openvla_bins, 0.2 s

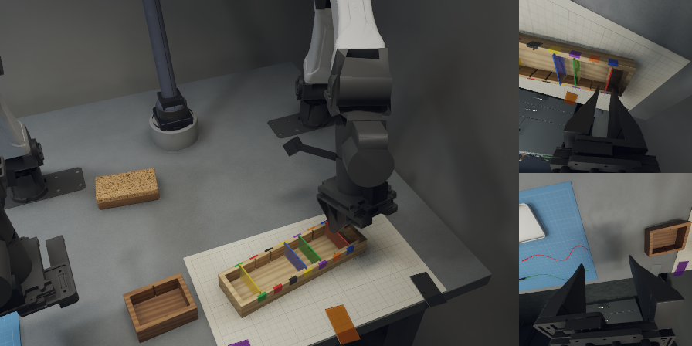R -295 149 650, 4 74 68, 90 -32 30, 75. L 126 81 815, 10 87 48, 84 -33 43, 20. Camera 656, 0 -75 -66

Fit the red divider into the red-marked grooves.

128 128 128 128 128 128 255 128 132 133 133 128 129 70
